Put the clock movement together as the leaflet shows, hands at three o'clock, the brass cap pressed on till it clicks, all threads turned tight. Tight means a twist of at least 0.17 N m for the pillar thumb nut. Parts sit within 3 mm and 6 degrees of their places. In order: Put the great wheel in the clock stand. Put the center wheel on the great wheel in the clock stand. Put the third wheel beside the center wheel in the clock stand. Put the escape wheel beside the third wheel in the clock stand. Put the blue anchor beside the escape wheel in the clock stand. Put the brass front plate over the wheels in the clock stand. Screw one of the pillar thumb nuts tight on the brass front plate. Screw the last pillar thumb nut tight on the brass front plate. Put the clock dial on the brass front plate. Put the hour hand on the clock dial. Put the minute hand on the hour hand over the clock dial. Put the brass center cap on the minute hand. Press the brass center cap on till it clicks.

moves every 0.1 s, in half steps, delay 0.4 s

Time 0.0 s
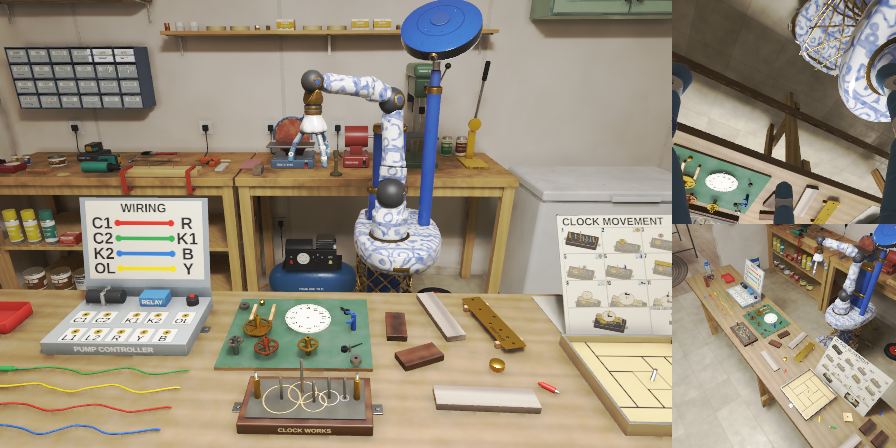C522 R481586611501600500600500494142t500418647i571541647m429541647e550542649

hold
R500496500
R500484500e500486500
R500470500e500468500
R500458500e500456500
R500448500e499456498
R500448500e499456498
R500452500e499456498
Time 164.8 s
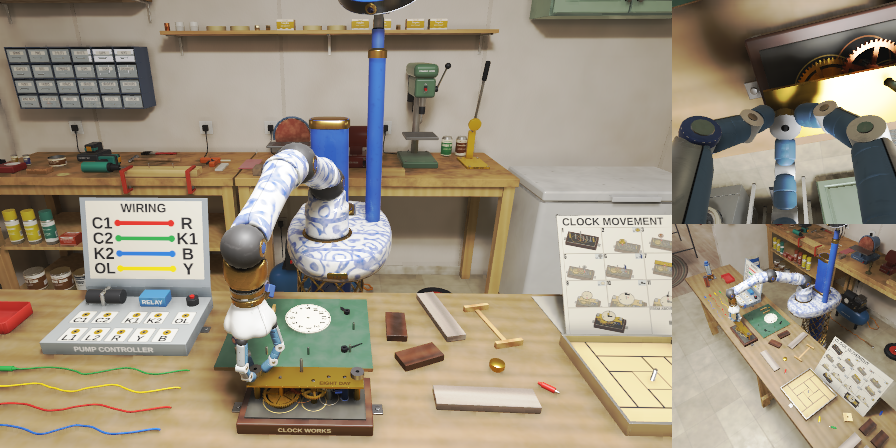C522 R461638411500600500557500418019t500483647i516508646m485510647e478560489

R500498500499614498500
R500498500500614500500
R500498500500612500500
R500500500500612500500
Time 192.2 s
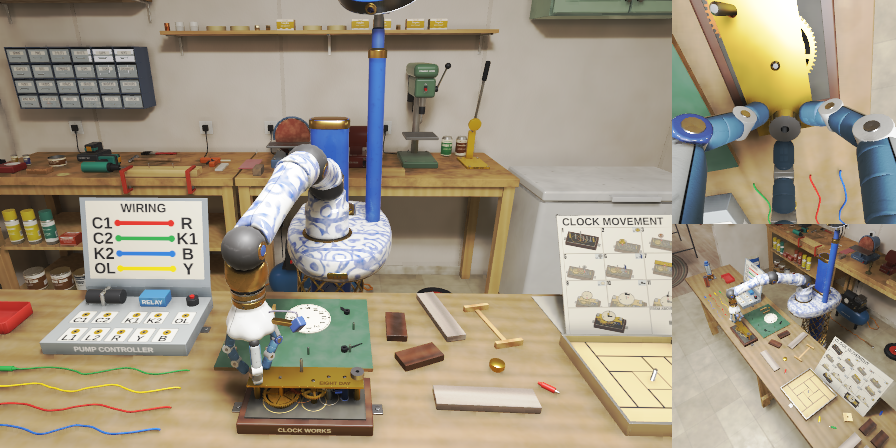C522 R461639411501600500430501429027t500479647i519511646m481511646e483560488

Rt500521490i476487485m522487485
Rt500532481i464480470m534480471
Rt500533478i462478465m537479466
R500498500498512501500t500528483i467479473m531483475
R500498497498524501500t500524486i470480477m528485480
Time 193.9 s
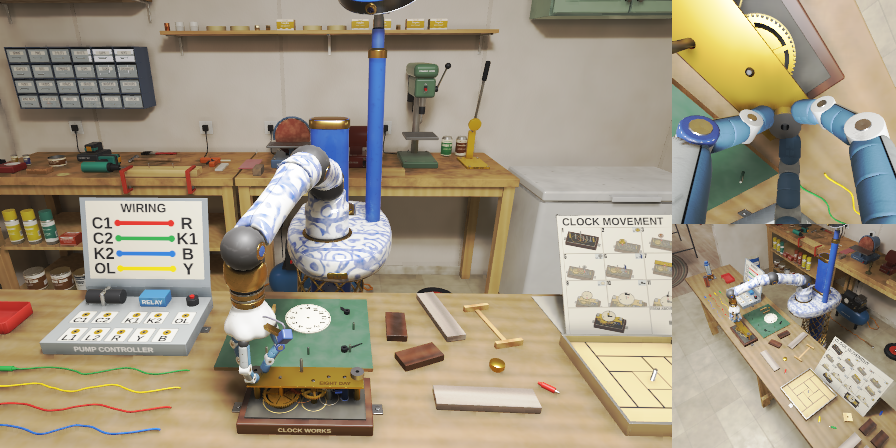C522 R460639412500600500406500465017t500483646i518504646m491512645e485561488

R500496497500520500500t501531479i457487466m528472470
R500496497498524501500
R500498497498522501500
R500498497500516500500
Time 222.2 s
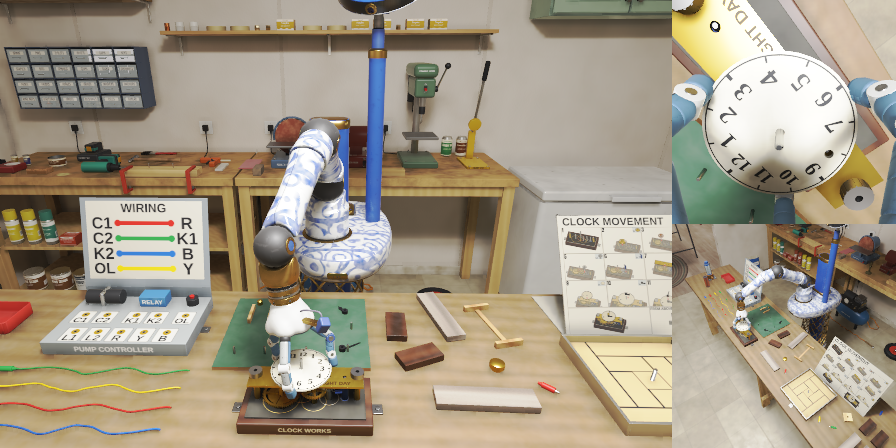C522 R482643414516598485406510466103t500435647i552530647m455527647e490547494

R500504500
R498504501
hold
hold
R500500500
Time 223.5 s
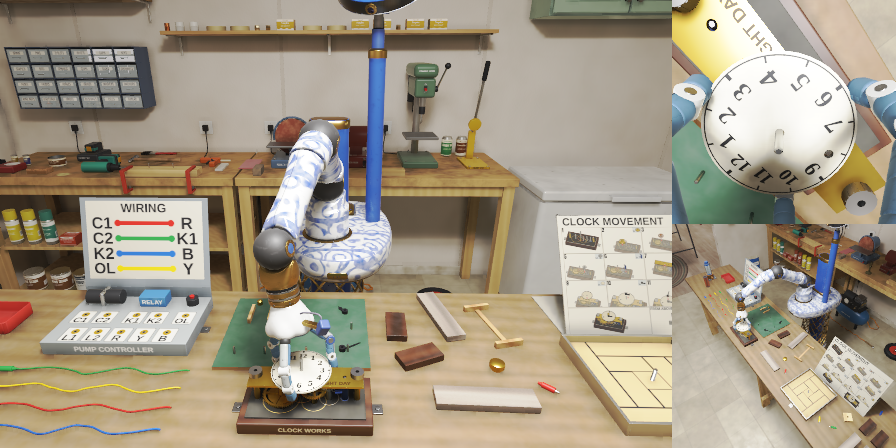C522 R482644414516598485406511466108t500433647i553530648m451529648e490548494

Rm496502499
Rt500498499
hold
R500488500
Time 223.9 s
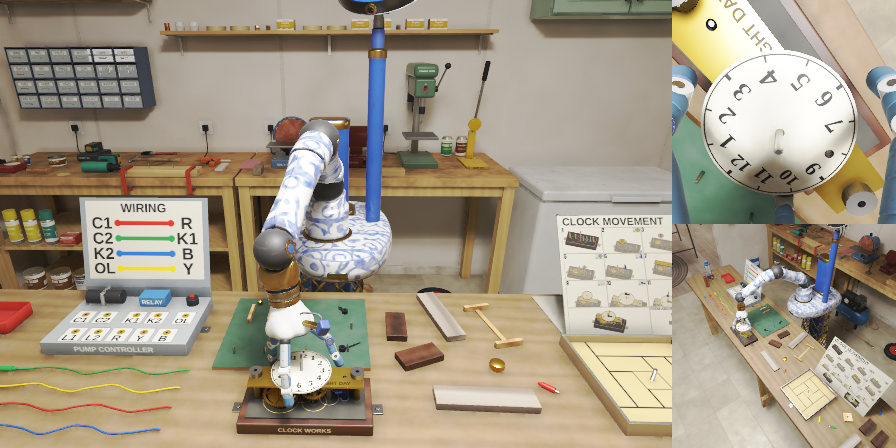C522 R482644414516598485406510466142t500420647i568539647m431540647e490548494

R500476500502500503500
R503460500513500513500
R503454498520502523500
R504460499520502523500
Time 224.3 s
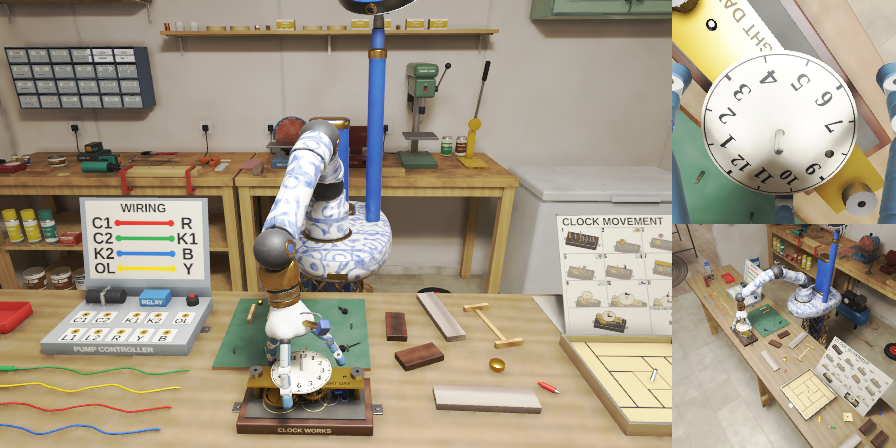C522 R482643414516598485406510466142t500418646i571541647m429541647e490547494

R502472499516502518500
R500484500
hold
hold
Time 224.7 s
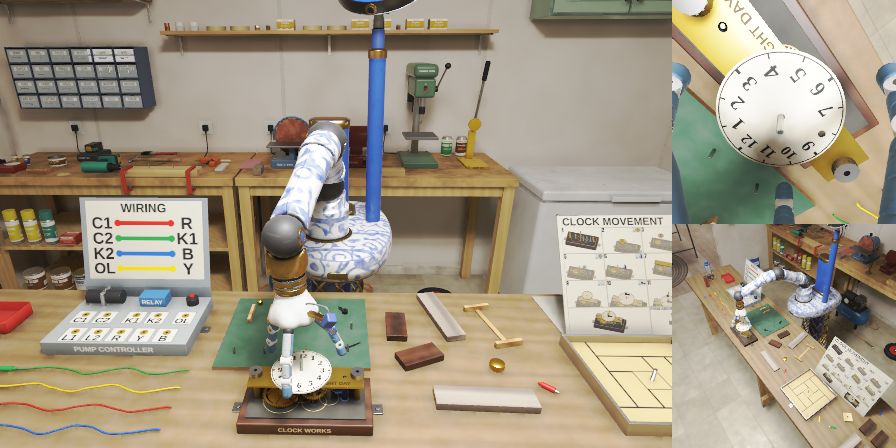C522 R482636414506600494406504468142t500418646i571541647m429541647e494549494

hold
R501490504500494500500t500504500i498498500m503498500
R504482512500488500500t500510500i493496500m508495500
R509474531500480500500t500513501i490494500m510494500
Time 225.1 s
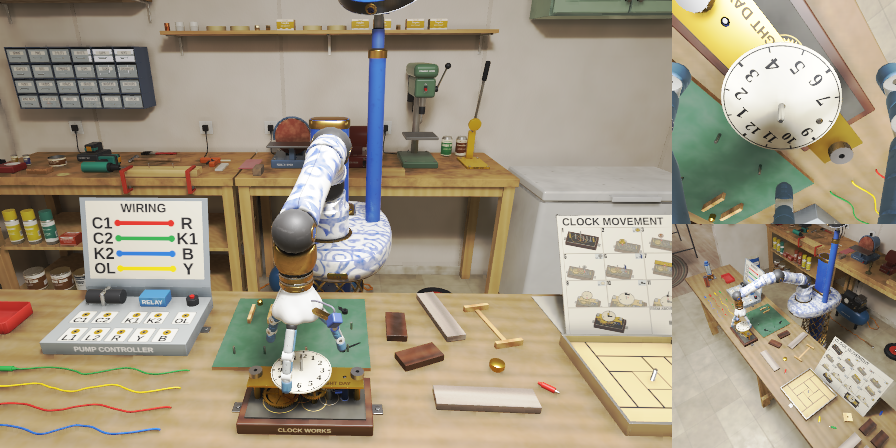C522 R482633414500600500405500468142t500418646i571541647m429541647e497552492

R516474551501470502500t500511500i491495499m509494499
R520478568501458502500t500508500i491495499m509495499
R523484576500448500500t500505500i491495500m510494500
R523488576500442500500t500504500i490494500m511494500
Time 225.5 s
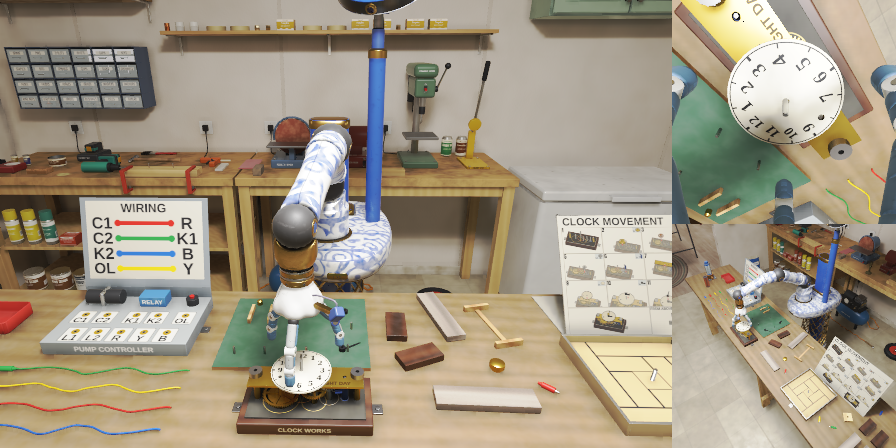C522 R483630417501600500408500461131t500427647i564537647m436537647e497547494

R522490574501440502500t500505500i489494500m511494500
R522494571503438500500t500507500i490494500m511494500
R521496570503436500500t500508500i490494500m511494500
R520498568503434500500t500508500i490494498m511494496
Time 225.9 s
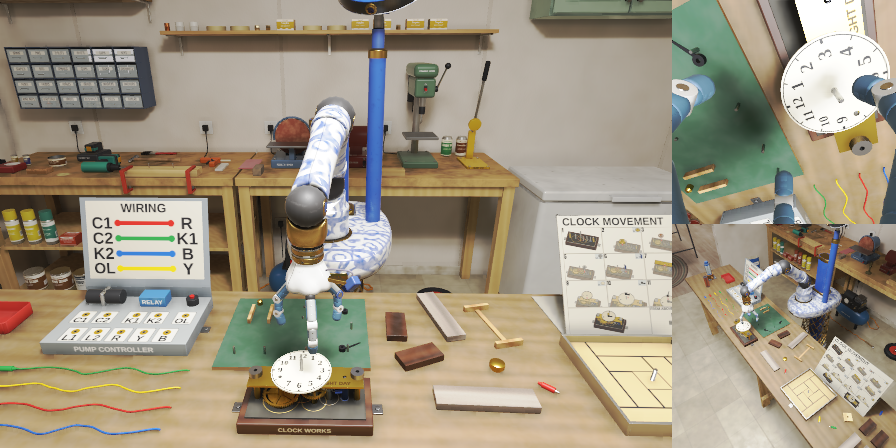C522 R487627430500600499424499435111t500435647i555531647m446531646e499536503

R519498567503434500500t500508500i490494494m510494492
R520500565502434499500t500509500i490494490m511494488
R520502565502432499500t500509500i489494488m510494490
R520504565501432502500t500511494i490494491m510494493
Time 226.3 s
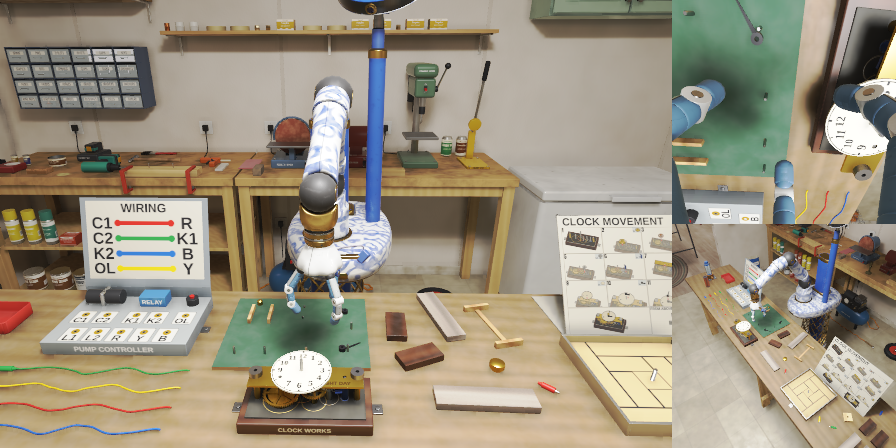C522 R491625445500600499461499408086t500443647i542524647m459524646e498525515

R520506565501432502500t500512490i490495495m509495497
R520510565502434499500t500512487i492495499m505497499
R520514565502434499500t500512491i495497500m504498500
R519520564501436502500t500509495i497498500
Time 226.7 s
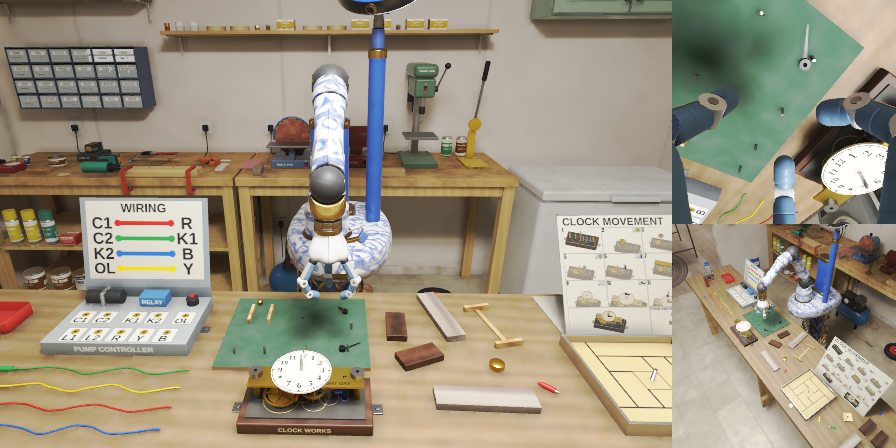C522 R496626460500600499516499401054t500456646i527516634m474515633e496518528

R519528564501436502500t500507498
R519538561502438499500t500505500
R517546558502440499500t500505500
R514558547501444502500
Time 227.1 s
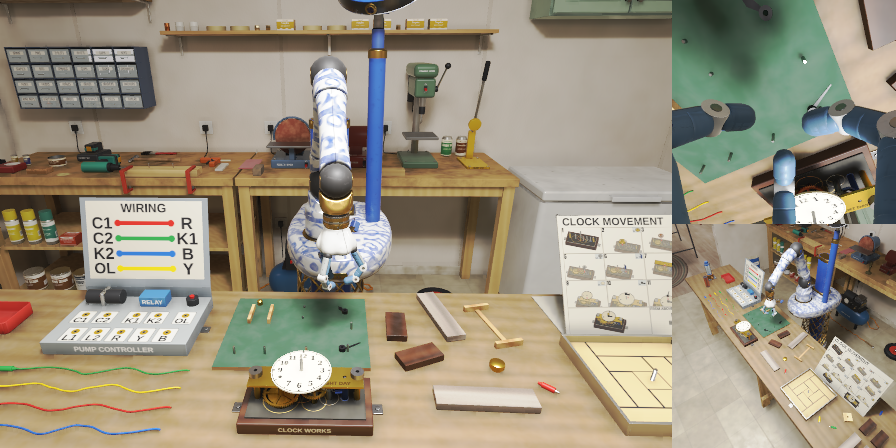C522 R500628472500600499555499417035t500470633i520511633m480512633e495515535

R511564537501452502500
R508560524500462500500
R504548512500472500500
R502536506500484500500
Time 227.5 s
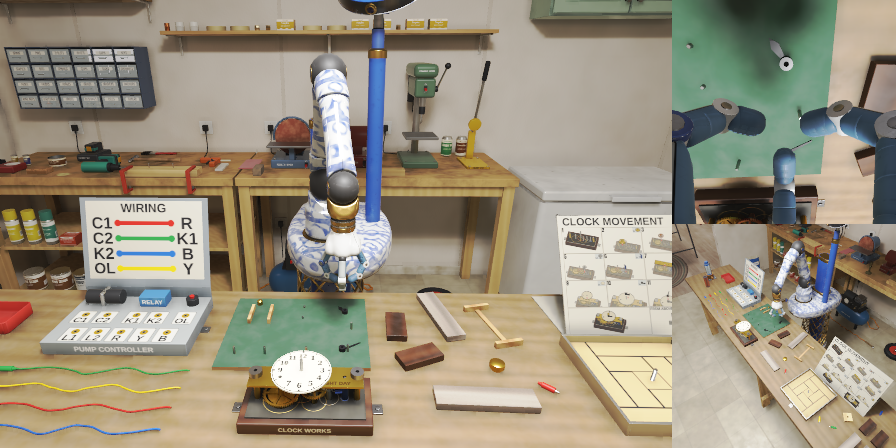C522 R504637485500600500586500449029t500477633i519511633m481511633e495513538

R501524502500490500500e508510478
R500512500e507506489
Re503502498
hold
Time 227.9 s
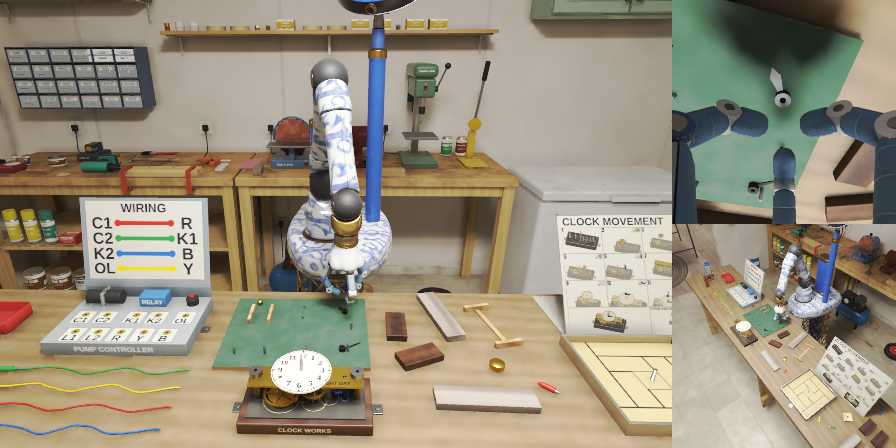C522 R505649489500600500596500473028t500478633i519511633m481511633e496516531

hold
R498512501500498500500
R497528502
R498540504500498500500
R498542504499498498500
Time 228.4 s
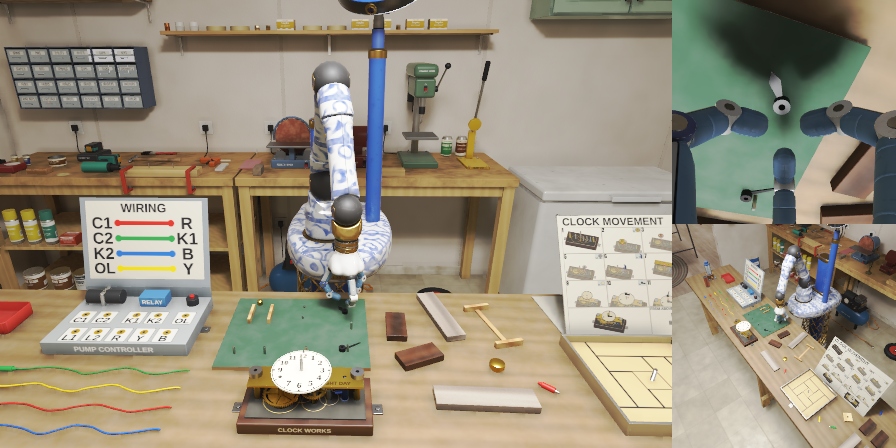C522 R505651489500600500597500475028t500478633i519511633m481511633e497517528

R498534501
R498520501500498500500
R500508500
R500502500500500500500
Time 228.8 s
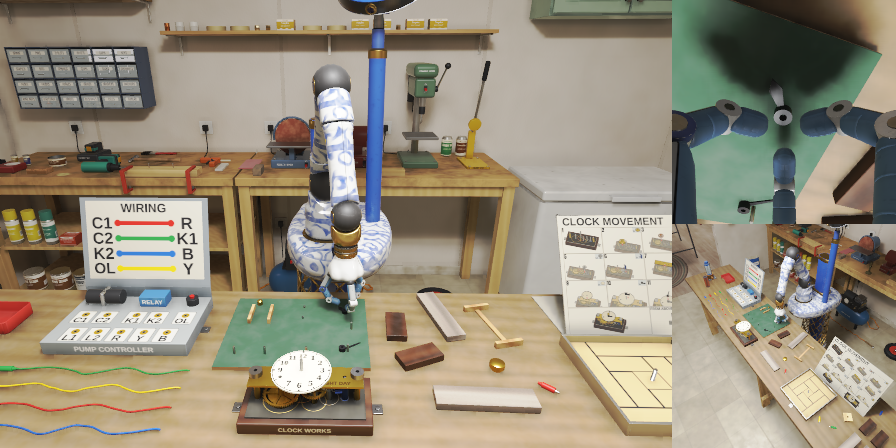C522 R505657490500600500597500477028t500478633i519511633m481511633e497521522

hold
hold
Rt500504500i496498500m504497500
hold
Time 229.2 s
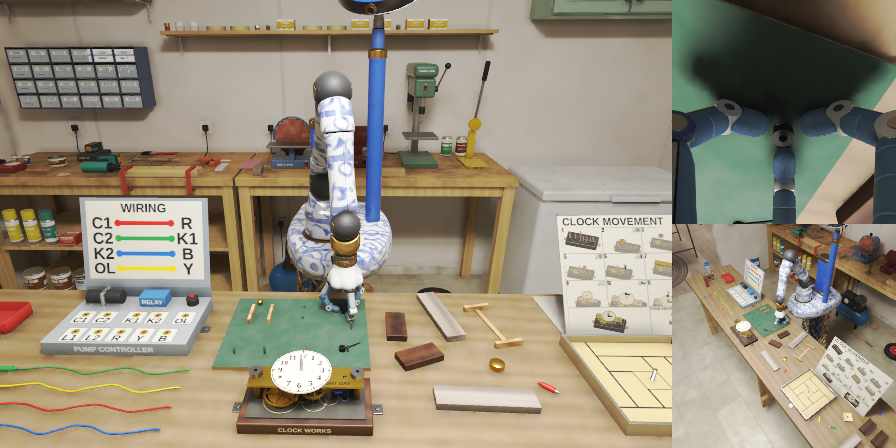C522 R505661490500600500598500478028t500478633i519511633m481511633e498523519

Rt500504500i496498500m504497500
Rt500504500i496498500m504497500
Ri496498500m504498500
Rt500504500i496498500m504498500
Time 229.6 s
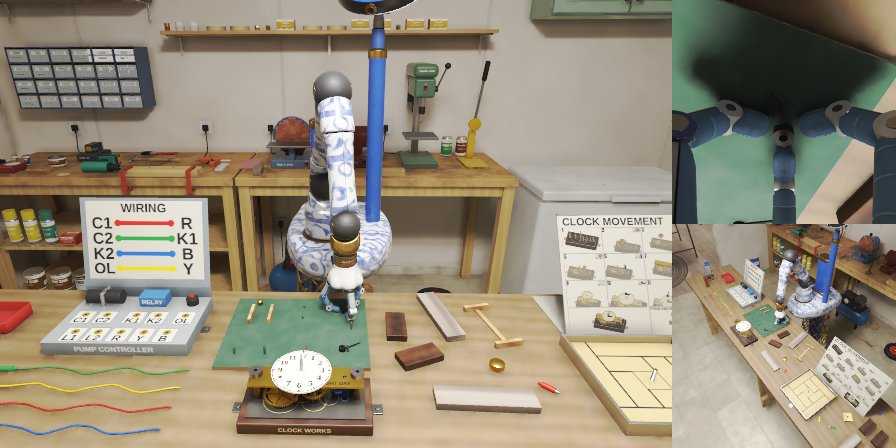C522 R505661490500600500597500478022t500481633i517510633m483510633e498523519

Rt500504500i496498500m505498500
Rt500499500i499500500m501500500
Rt500501498i497498497m503498497
Rt500502497i495497496m505497496
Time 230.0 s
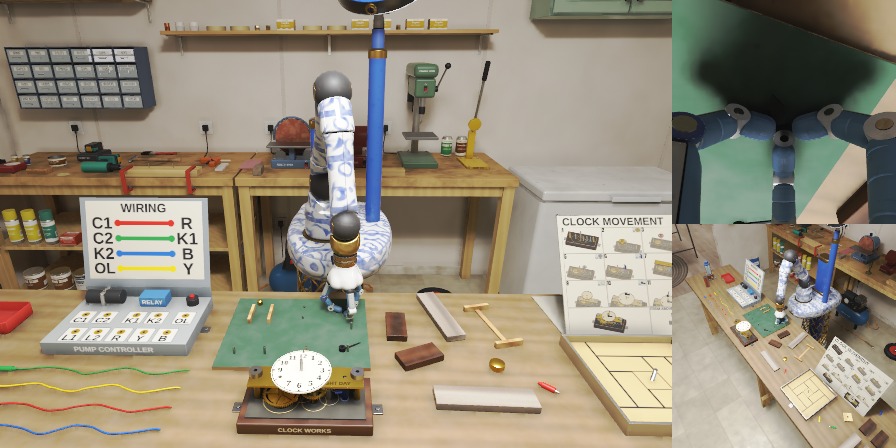C522 R505661490500600500597500478014t500485633i513508633m487507633e498523519

R500496500
R500486500i496498498m504498498
R500476500t500502499
R501468502
R500472500
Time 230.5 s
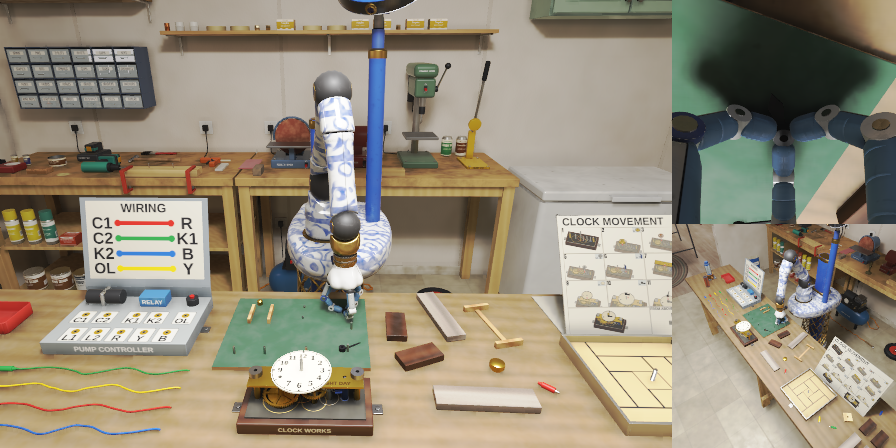C522 R505661490500600500597500478012t500485632i512507632m488506632e498523519

hold
R500496500
hold
hold
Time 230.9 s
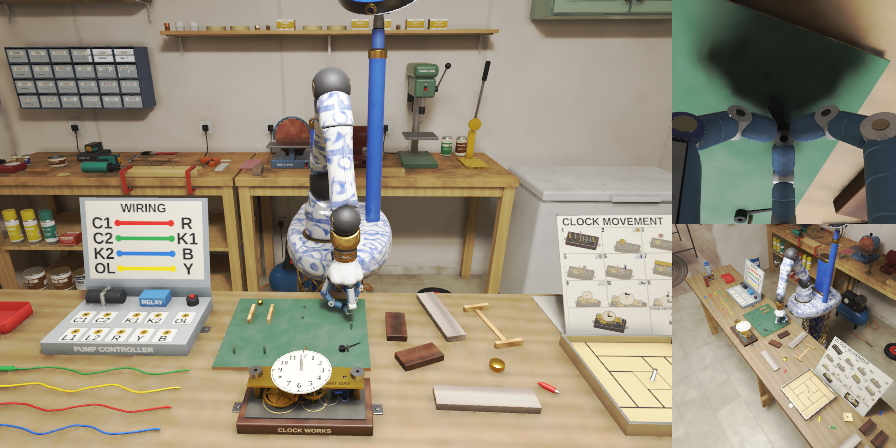C522 R505656490500600500597500478012t500486632i512507632m488506632e497519525

R499486498500504500500
R498468497500510500500
R497444492500522500500
R495428484500534500500
